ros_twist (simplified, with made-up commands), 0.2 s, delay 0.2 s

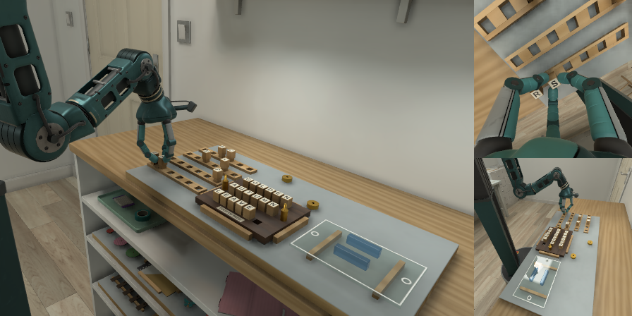R 395 -146 62, -10 -14 -98, -99 11 9, 18, tips 0 -17 153, 15 9 152, -16 9 153. Base. Camera -396 -437 402, 92 11 -37, 14 -99 6

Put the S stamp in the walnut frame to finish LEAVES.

twist: {linear: {x: -0.015, y: -0.017, z: 0.112}, angular: {x: 0.00, y: 0.00, z: 0.00}}
gripper: {position: 0.003}
thumb: {thumb_x: 0.000, thumb_y: -0.015, thumb_z: 0.007}
index: {index_x: 0.010, index_y: 0.007, index_z: 0.007}
middle: {middle_x: -0.021, middle_y: 0.008, middle_z: 0.012}
cmd_vel: {linear: {x: 0.000, y: 0.000}, angular: {z: 0.00}}
